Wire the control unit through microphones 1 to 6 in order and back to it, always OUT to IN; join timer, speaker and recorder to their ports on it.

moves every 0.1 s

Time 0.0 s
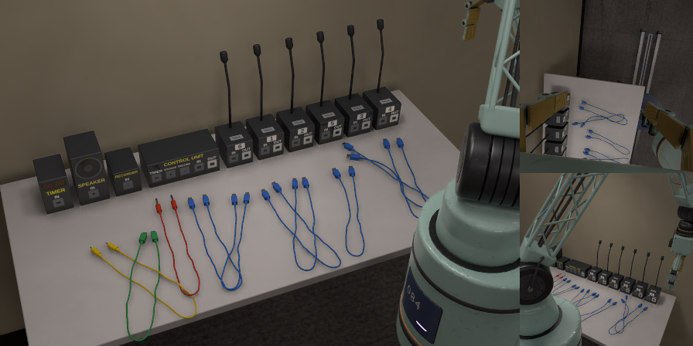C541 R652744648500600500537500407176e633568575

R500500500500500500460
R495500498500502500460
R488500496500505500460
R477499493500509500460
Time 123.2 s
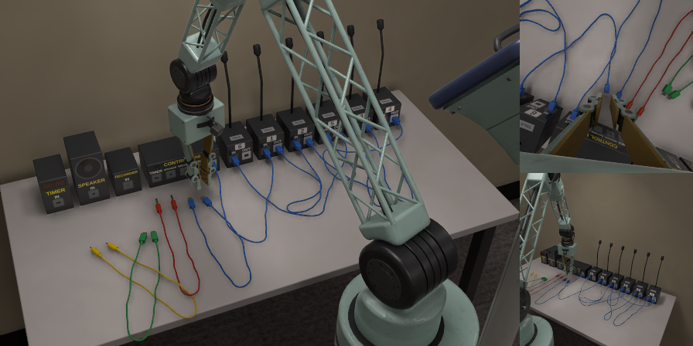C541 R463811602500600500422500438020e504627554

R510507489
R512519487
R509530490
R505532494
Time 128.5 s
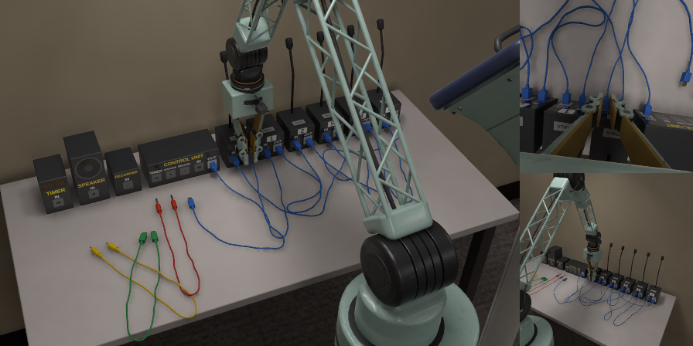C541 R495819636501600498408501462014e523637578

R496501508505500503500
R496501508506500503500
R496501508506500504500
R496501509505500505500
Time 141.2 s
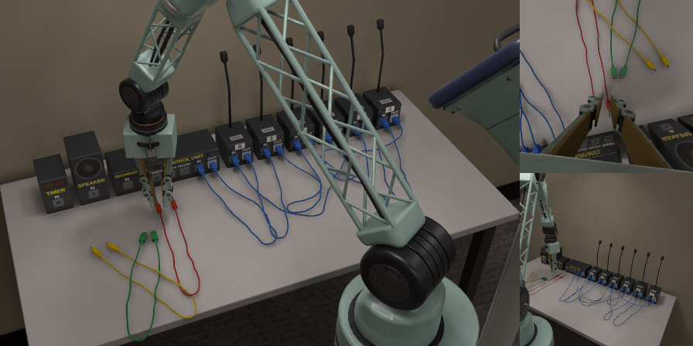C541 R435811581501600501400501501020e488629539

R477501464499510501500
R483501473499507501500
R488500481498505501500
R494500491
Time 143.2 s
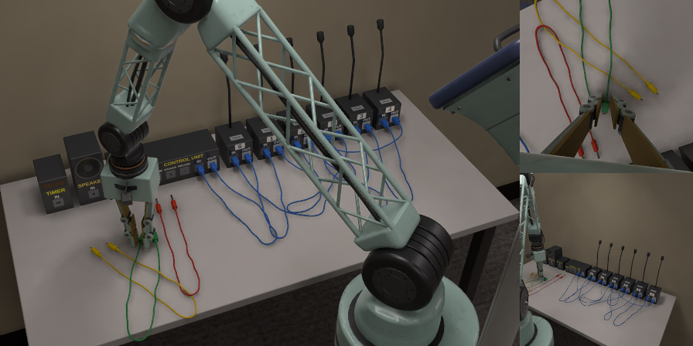C541 R426825560500600500401500513020e474636532

hold
hold
hold
R500500500500500500479
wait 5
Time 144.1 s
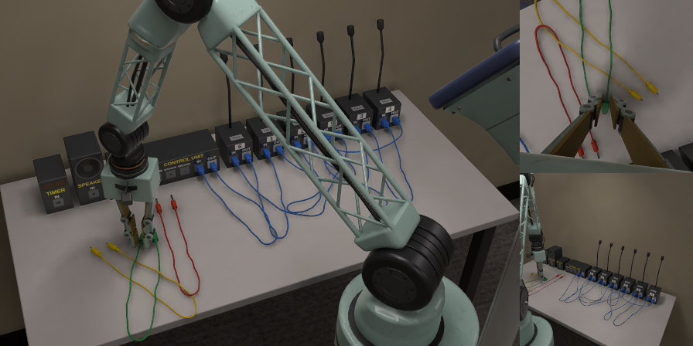C541 R426825560500600500401500513017e474636532

hold
hold
hold
hold
R498492500500499500500
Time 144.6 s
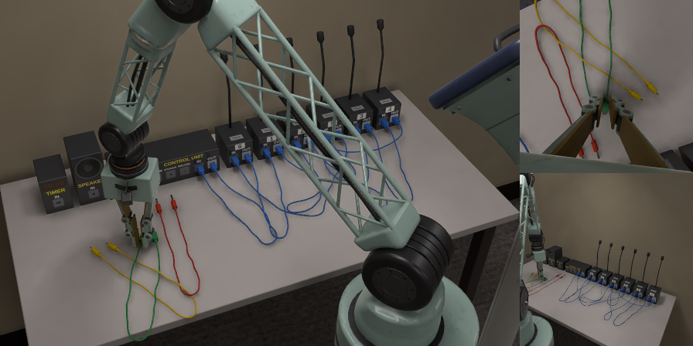C541 R426825560500600500401500513014e474636532

R494484501500498500500
R481481505500494500500
R466485510500491500500
R454492514500488499500
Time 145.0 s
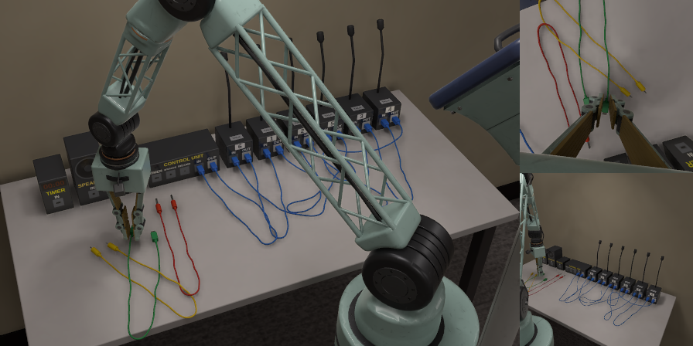C541 R419819562500600500400500505014e475635530

R448497516500486500500
R445502516500485501500
R445502516501486502500
R444502516501486503500
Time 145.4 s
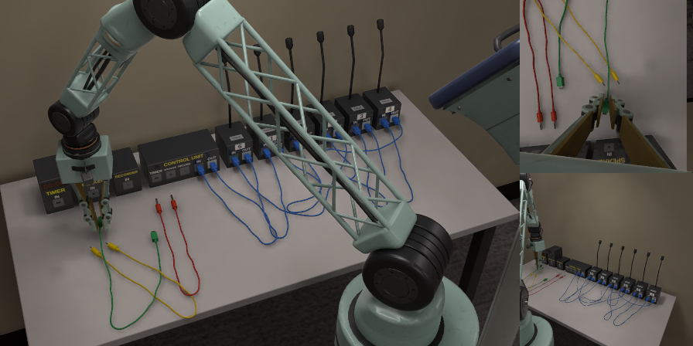C541 R397818568503600499401502485014e465645532

R445502517501486503500
R450502518500487503500
R456502518501488503500
R469502518501491503500
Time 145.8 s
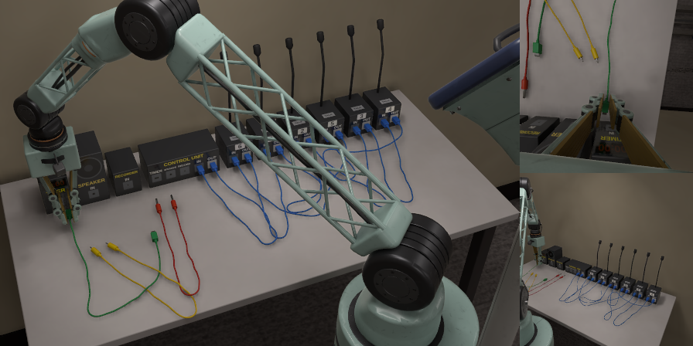C541 R377818576502600499406502467014e455658535

R481501516501495503500
R493501510
R498500504
hold
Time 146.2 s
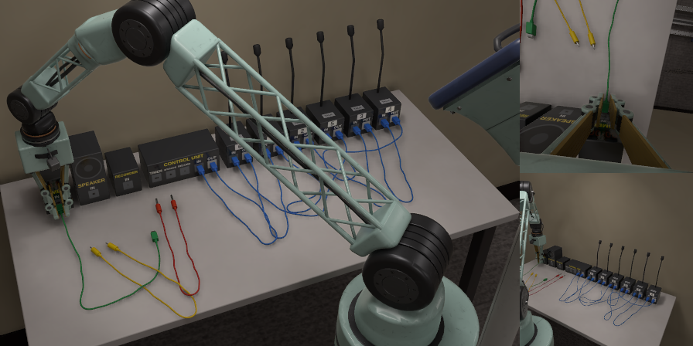C541 R372818580500600499407500462014e454661537

hold
hold
hold
hold
R499501501
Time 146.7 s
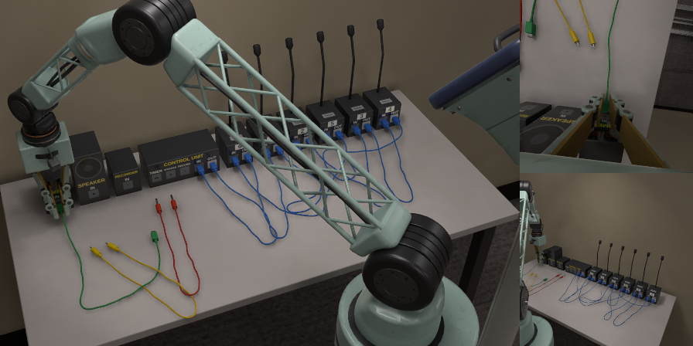C541 R372818580500600500407500462014e454660537

R499501502
R498501504
R498500505
R498500505
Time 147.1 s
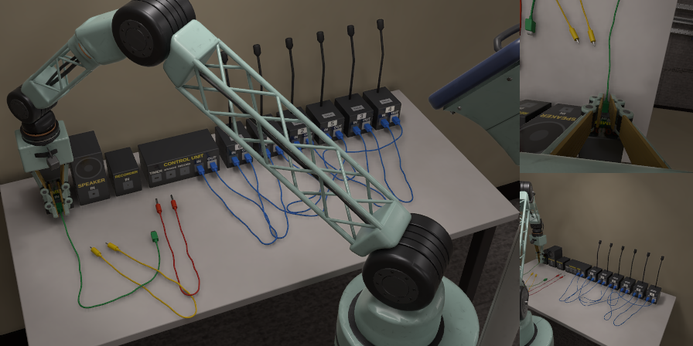C541 R371818582500600499407500463014e454661538

R498501505
R498501506
R497501506501499500500
R497501506
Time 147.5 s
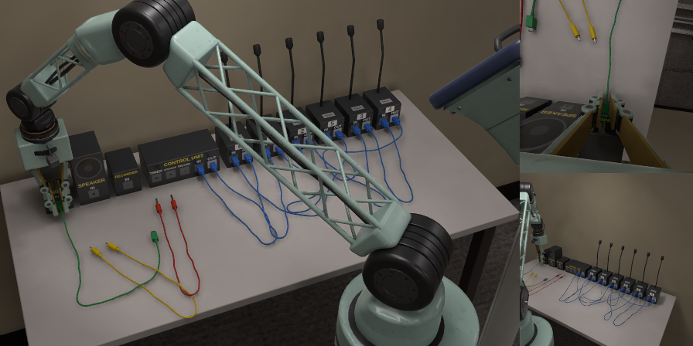C541 R370818583501600499408500462014e453663539

R497501506502500501500
R497501507
hold
hold
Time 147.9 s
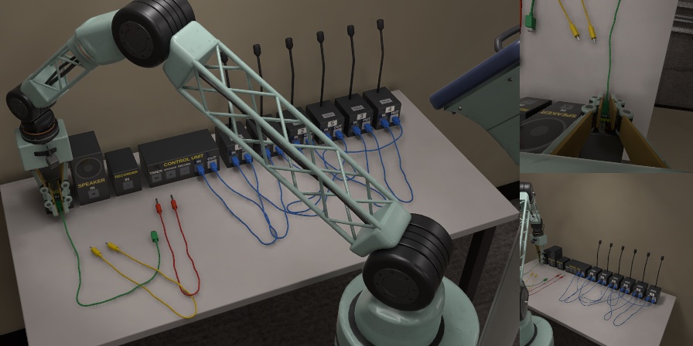C541 R370819583500600500407500463014e453663539

R498500502
R500500499501500501500
R500500499
hold
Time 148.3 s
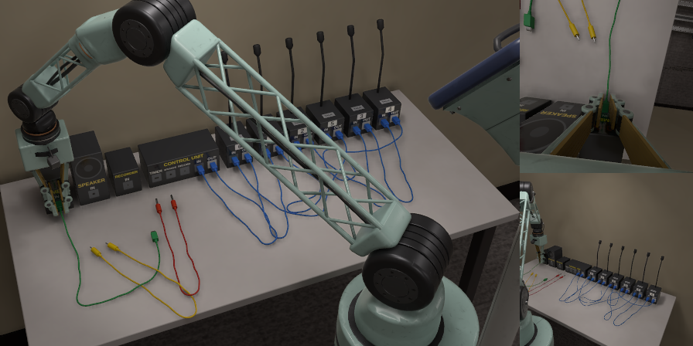C541 R371819583499600501407499462014e454662538

R500500500500500499500
hold
hold
hold
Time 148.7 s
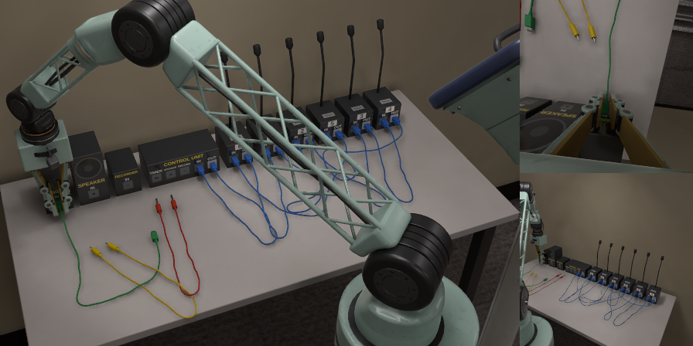C541 R370819583500600501407500462014e453662538

R500500500499500500516
hold
hold
hold
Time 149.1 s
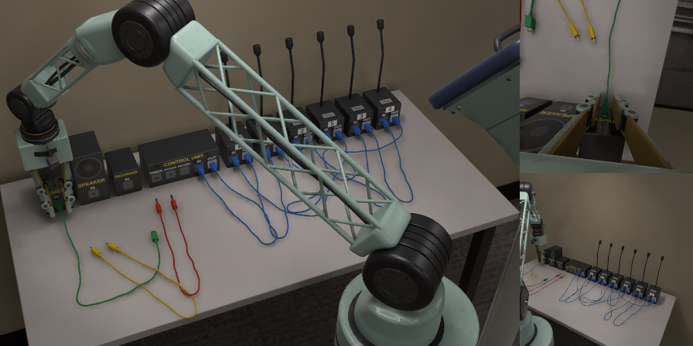C541 R370819583500600500407500462030e453662539

hold
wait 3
R502493498
R505486496500500500490
R514479493
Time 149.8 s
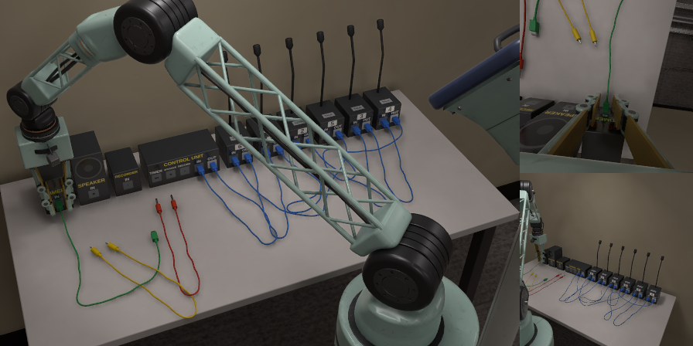C541 R372815582499600501407500462028e455660538

R526480492500501500500
R540487490
R548494490500501499500
R551500490499502499500
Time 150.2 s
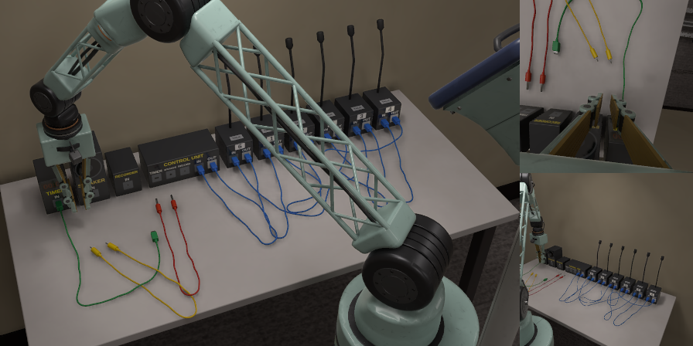C541 R388811578499600501407499464020e464647535

R551500491
R552501491499501498500
R553501490499501498500
R552501490499502498500
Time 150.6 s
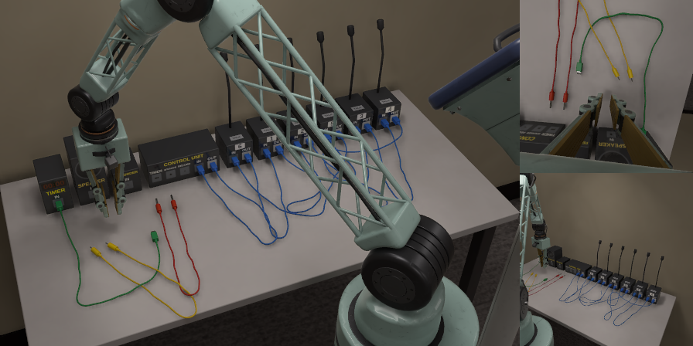C541 R410811574498600501406498466020e475637534

R552501491
R547501492499501497500
R542501492499501497500
R531501494
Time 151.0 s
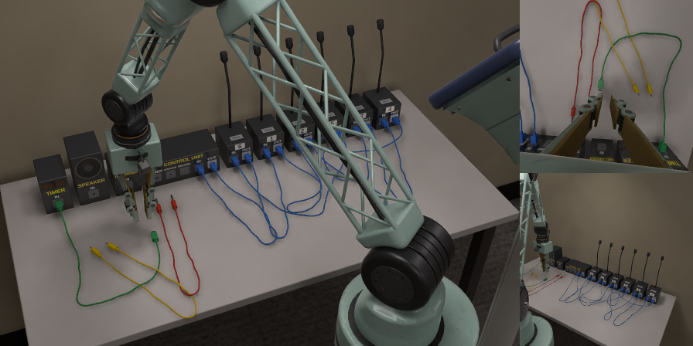C541 R429811570499600500405499468020e484629533

R522501497
R511501499
hold
hold
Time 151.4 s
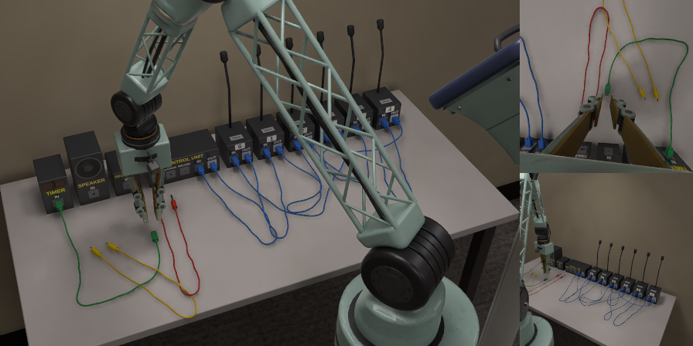C541 R433811570500600500405500468020e486627534

hold
hold
hold
hold
R502503492
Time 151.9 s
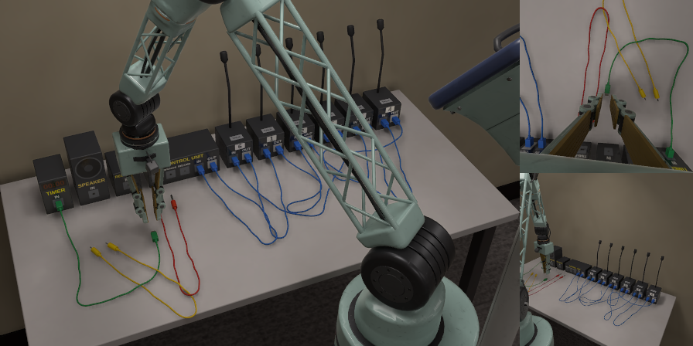C541 R433811570500600500405500468020e486628534

R504508485
R505520484
R504530488
R502531493
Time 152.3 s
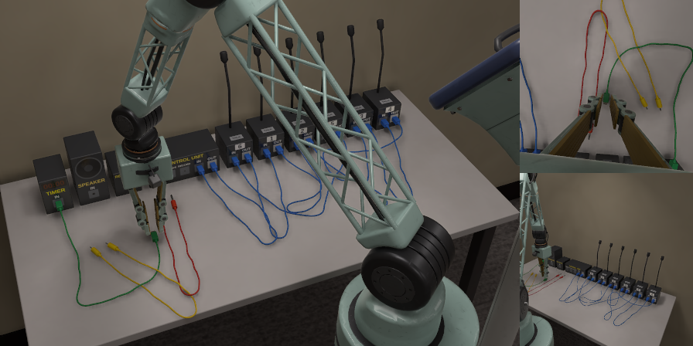C541 R434819564500600500405501468020e482631533

R501522497
R501512500
hold
hold
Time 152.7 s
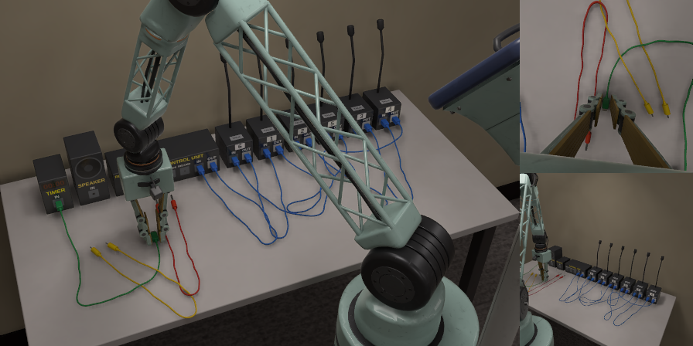C541 R435825564501600500405500468020e478635536

R500500500500500501479
hold
hold
hold
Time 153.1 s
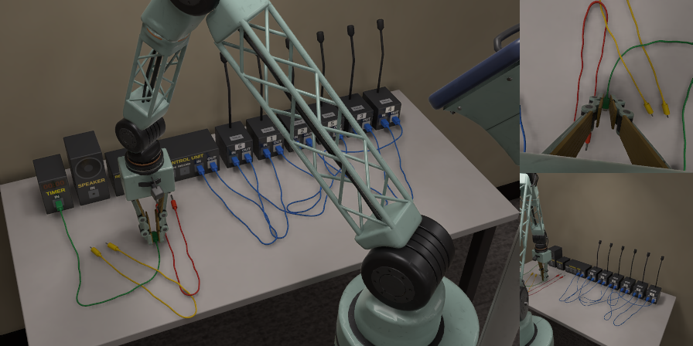C541 R435825564500600500405500468014e478634536

hold
hold
R500492500
R500484501
R500474507
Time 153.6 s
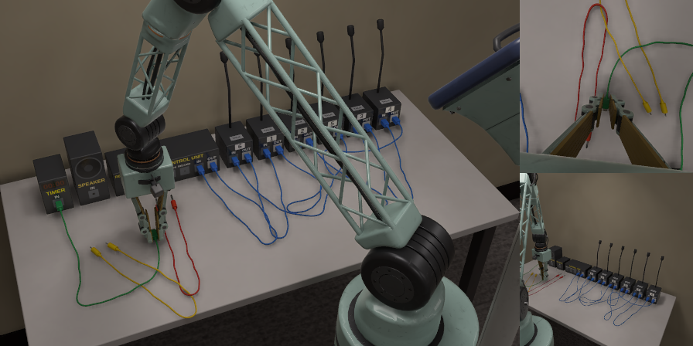C541 R435822564499600500405499468014e480632534

R500472515500499499500
R500476530499498499500
R499486543
R499496551500498500500
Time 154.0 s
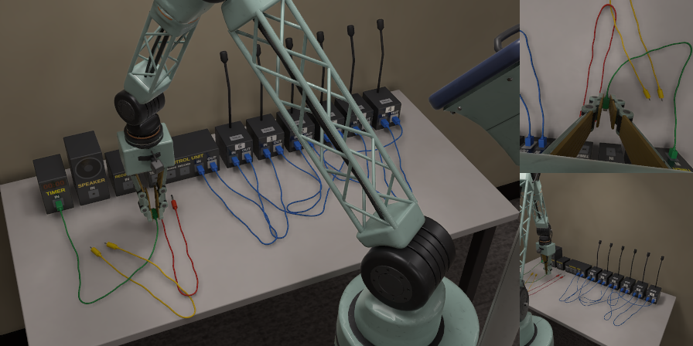C541 R435812575500600499406500466014e487629537

R500500553
R500501553502498500500
R500502552
R499507546502499500500
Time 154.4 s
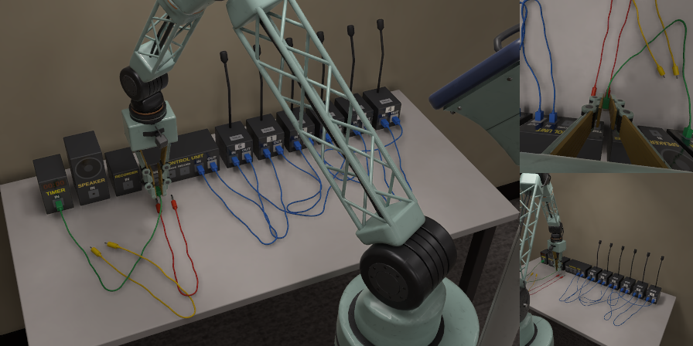C541 R434812596500600498407500463014e489635549

R498512539502499500500
R498516526
R498516514
R498510505
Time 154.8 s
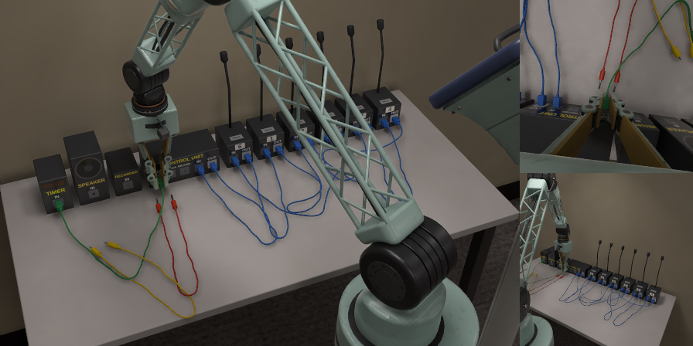C541 R434818608501600498407500463014e487641557

R499504501
hold
hold
hold
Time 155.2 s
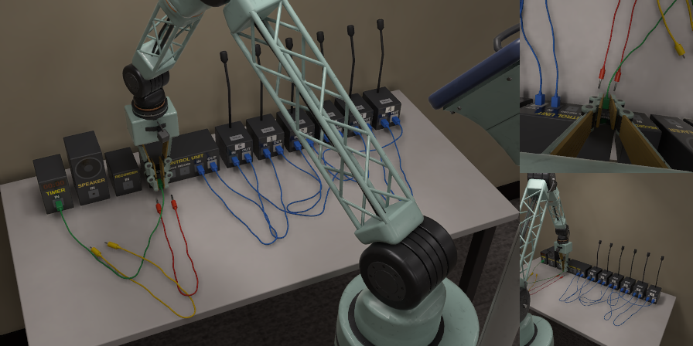C541 R434819608500600500407500462014e486642557

hold
hold
R500500501
R499500503
R498500504
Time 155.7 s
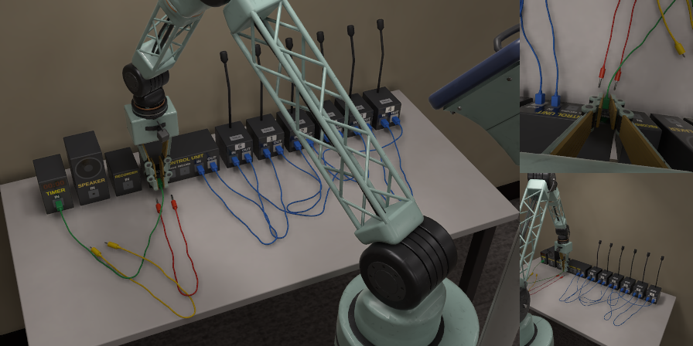C541 R433819609500600500407500462014e486642558

R498501505
R498501505
R498500505
R498500506501500501500
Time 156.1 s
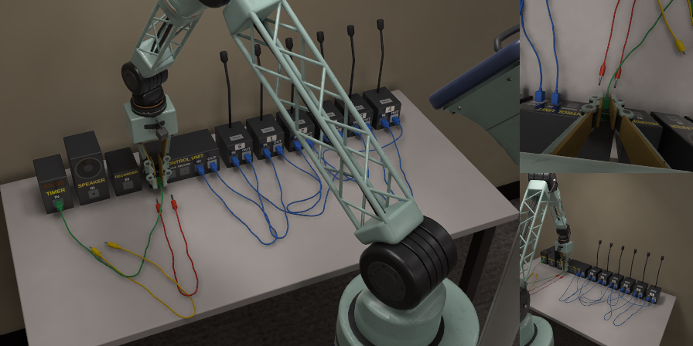C541 R433819610501600499407500463014e486643558

R498501506
R498501506502499501500
R497501506
R497500507502500501500
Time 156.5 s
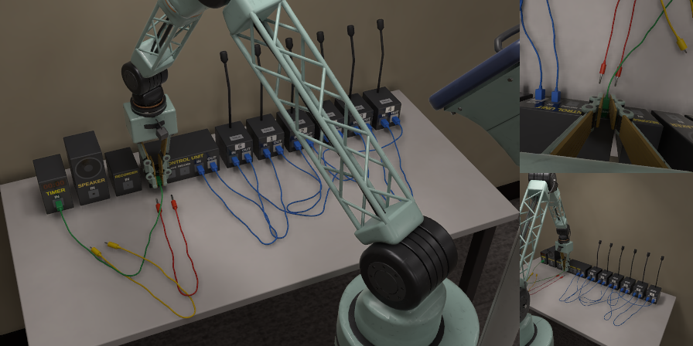C541 R432819611501600500407501462014e486643559

hold
hold
R498500503501500500500
R500500500501500500500
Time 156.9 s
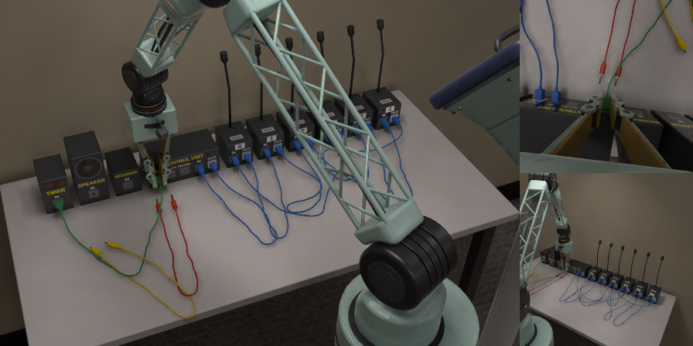C541 R432819611500600500407500462014e486643559

R500500499
hold
hold
R500500500499500499516
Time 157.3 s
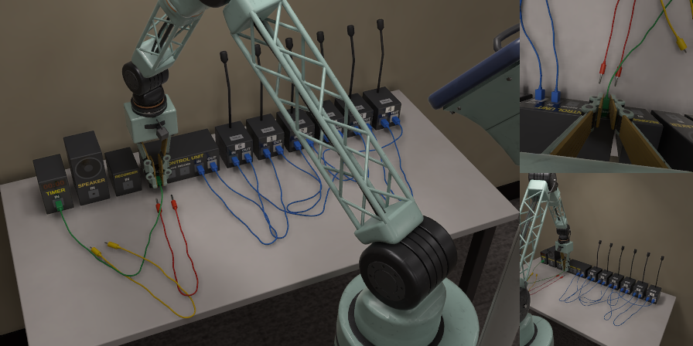C541 R432819611500600500407500462014e486643559

hold
hold
hold
hold
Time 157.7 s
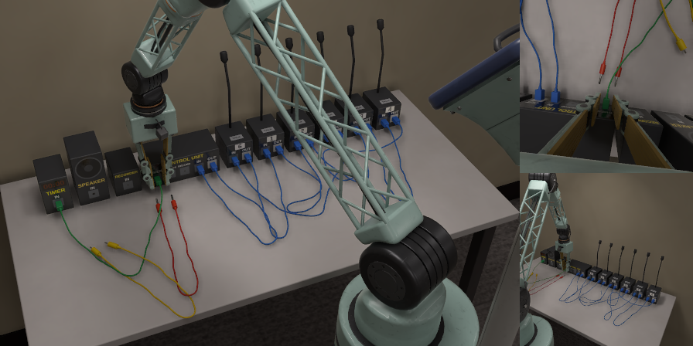C541 R432819611500600500407500462030e486643559

hold
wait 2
R501494499
R502487497500500500488
R506480492500502500500
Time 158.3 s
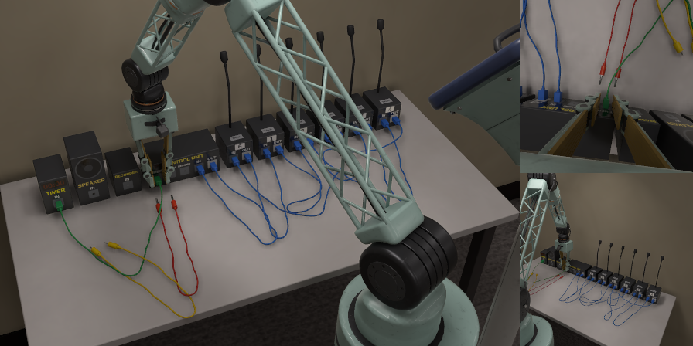C541 R433815610500600500407500462030e487641558

R510479487500504500500
R517486482500506500500
R521497480500506500500
R520503482499505500500
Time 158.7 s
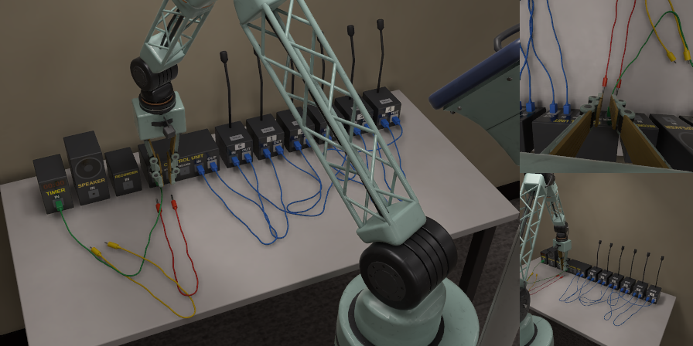C541 R440811603499600501405500470018e492634552

R514502487499504499500
R507501494499502499500
hold
hold
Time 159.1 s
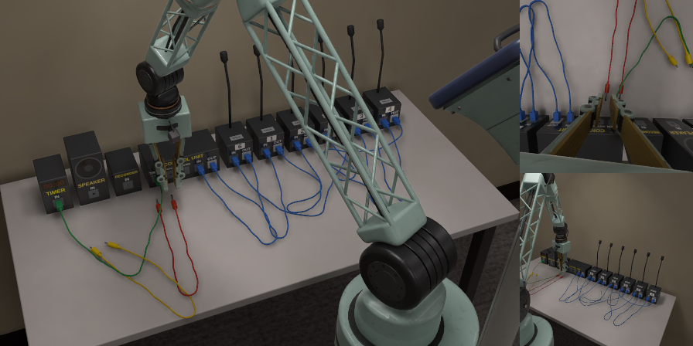C541 R443812600499600500404500472018e494632551

hold
R500500500
hold
hold
R502500494
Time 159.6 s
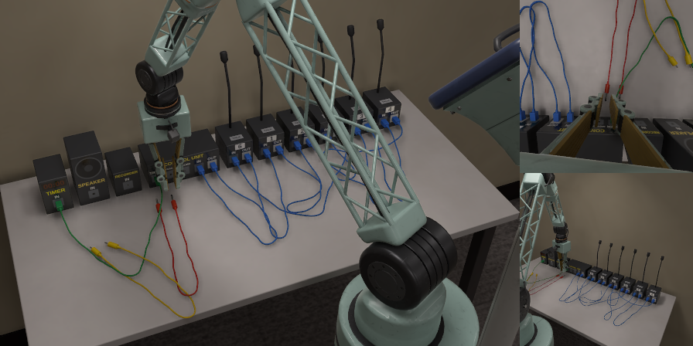C541 R443812600500600500404500472018e494632551

R503501488
R504507484
R504516485
R503525490
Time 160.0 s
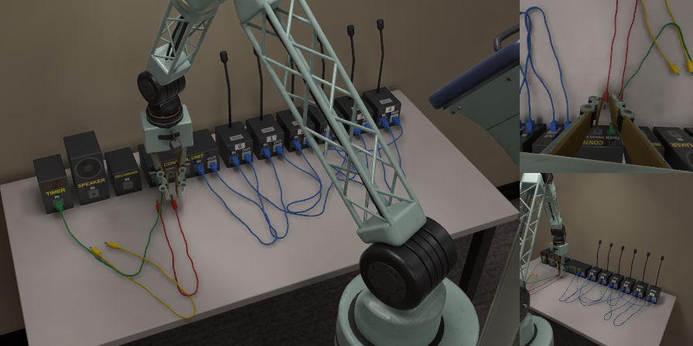C541 R444816594500600500404500472018e492632550

R501528496
R500525499
R500517500
R500508500
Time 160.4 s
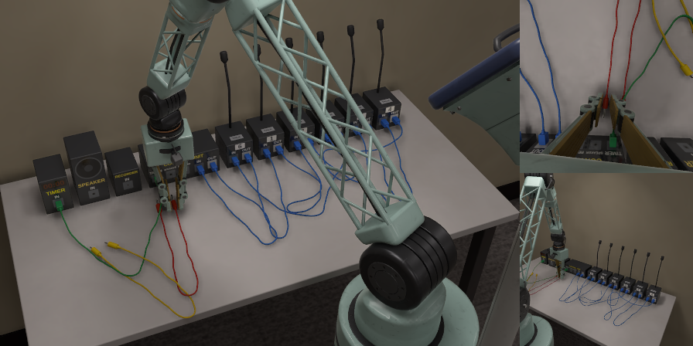C541 R444825594500600500404500472018e488638553

hold
hold
R500500500500499500481
hold
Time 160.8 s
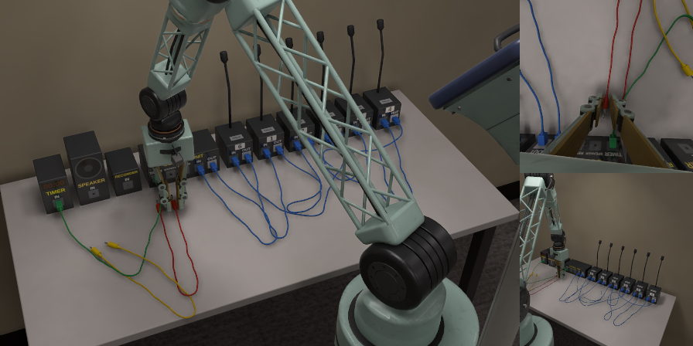C541 R444825594500600500404500471018e488638554

R500500500500500500500
hold
hold
hold
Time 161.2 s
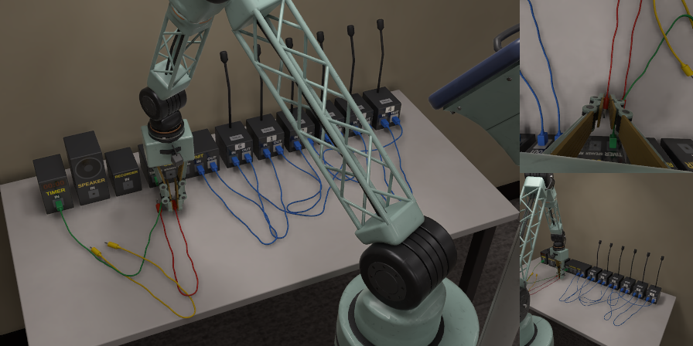C541 R444825594500600500404500472012e488638554

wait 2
R500492500
R500483501500499500500
R501471507500497500500
R502468515500495500500
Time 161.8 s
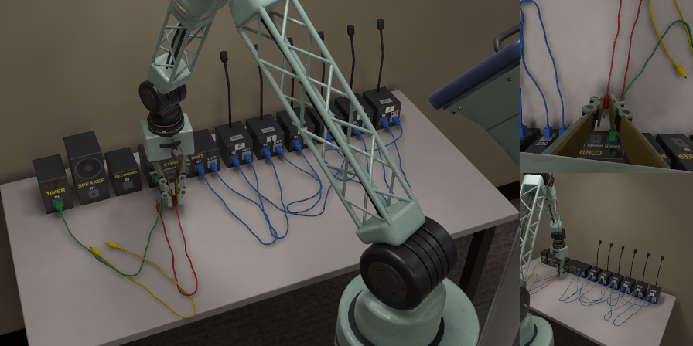C541 R445819595500600501405500470012e491634551

R502481526499494499500
R501500534499494500500
R500515529500496499500
R499515516501498500500
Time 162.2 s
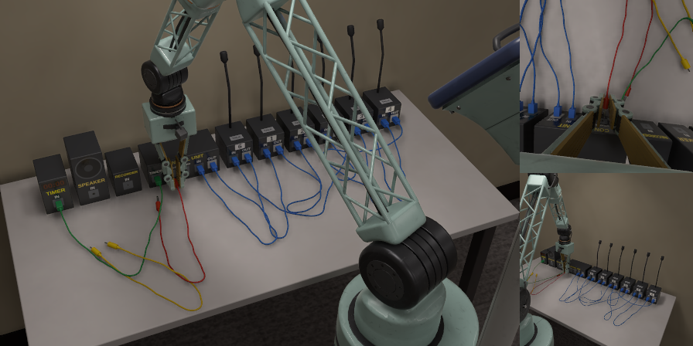C541 R445816606500600498407500463012e494636557

R499511506
R500505502
hold
hold
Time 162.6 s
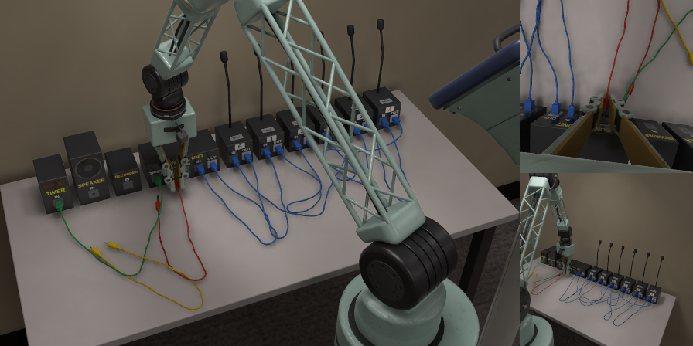C541 R445819607500600500407500462012e492638558

hold
hold
hold
R499500501
R499500503
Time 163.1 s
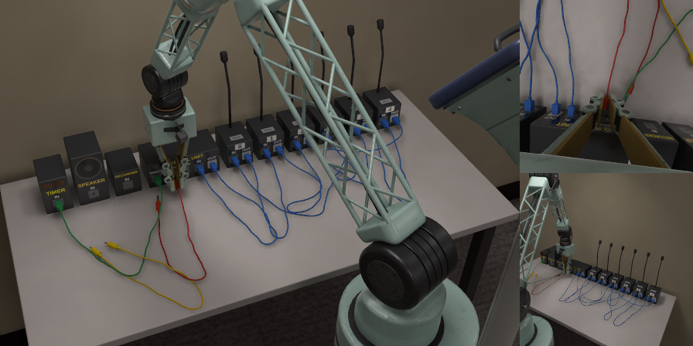C541 R445819608500600500407500462012e492638558

R498500504
R498500505
R498500505
R498500506
